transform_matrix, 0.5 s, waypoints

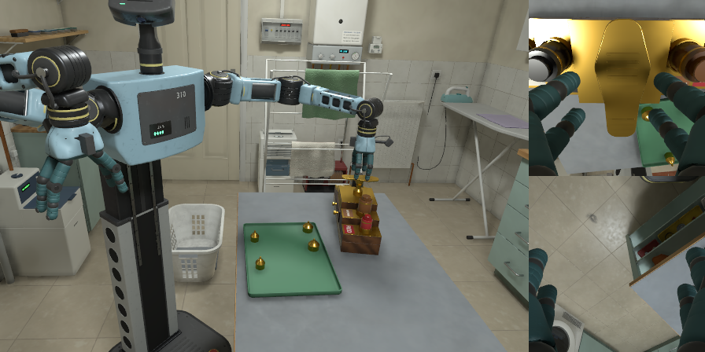R 327 -372 393, 0 0 -100, 0 100 0, 112, tips 19 -66 131, 19 66 131, -19 66 131, -19 -66 131. L 502 495 208, 0 0 -100, 52 -86 0, 61, tips 19 38 131, 19 -38 131, -19 -38 131, -19 38 131. Base. Camera 936 -655 707, -54 74 -41, 80 60 4
right matrix: -1.000 0.000 -0.003 0.327 0.000 1.000 0.001 -0.372 0.003 0.001 -1.000 0.393; gripper: 0.112; thumb: 0.019 -0.066 0.131; index: 0.019 0.066 0.131; middle: -0.019 0.066 0.131; ring: -0.019 -0.066 0.131
left matrix: 0.856 0.517 0.002 0.502 0.517 -0.856 -0.003 0.495 0.001 0.004 -1.000 0.208; gripper: 0.061; thumb: 0.019 0.038 0.131; index: 0.019 -0.038 0.131; middle: -0.019 -0.038 0.131; ring: -0.019 0.038 0.131
base: 0.000 0.000 0.000

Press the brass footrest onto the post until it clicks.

right matrix: -1.000 0.000 -0.002 0.327 0.000 1.000 0.001 -0.372 0.002 0.001 -1.000 0.393
left matrix: 0.860 0.511 -0.001 0.486 0.511 -0.860 0.004 0.524 0.001 -0.004 -1.000 0.209; gripper: 0.060; thumb: 0.019 0.039 0.131; index: 0.019 -0.039 0.131; ring: -0.019 0.039 0.131
